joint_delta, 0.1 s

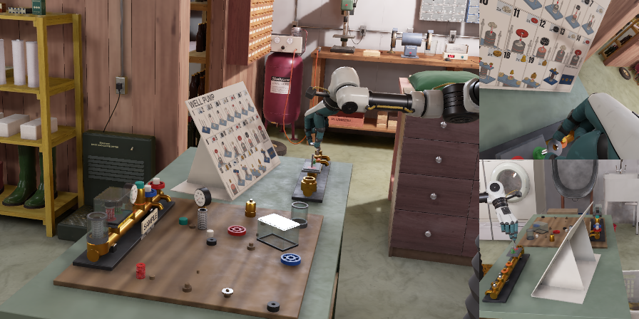R joints 3 62 89 27 -78 69, 404 -649 1028, 0 0 -100, 40 -92 0, 6, tips 15 32 124, 15 61 125, 7 45 63, -10 42 56, -22 42 51. Torso joints 446. Base. Camera 795 1098 1482, -9 -96 -28, -100 8 4

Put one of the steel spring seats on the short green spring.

R485512490509517510494t501514495i502487495r500500500l501499501 B500500500
